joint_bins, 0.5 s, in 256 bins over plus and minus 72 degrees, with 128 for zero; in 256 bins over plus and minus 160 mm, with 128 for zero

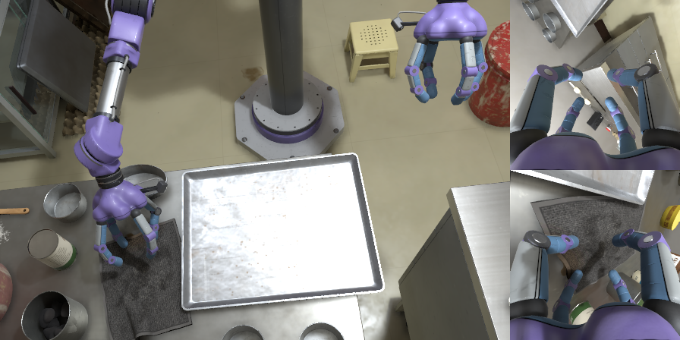R joints 35 26 46 51 -58 38, 790 -555 41, 60 0 -80, 56 -71 42, 89, tips 0 -53 178, 56 0 179, 0 56 179, -54 1 178. L joints 21 -2 109 42 -105 37, 713 202 285, 68 -18 -71, -73 -10 -68, 70, tips 0 44 179, 44 0 179, 0 -45 179, -45 0 179. Camera 1229 -235 1094, -48 1 -88, 20 97 -10

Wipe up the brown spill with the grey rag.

131 129 123 124 132 132 123 128 127 128 128 128 128 128 128 128 126 127 129 128 128 128 128 128 128 91 128 128 128 128 128 128 128 128 128 128 128 128
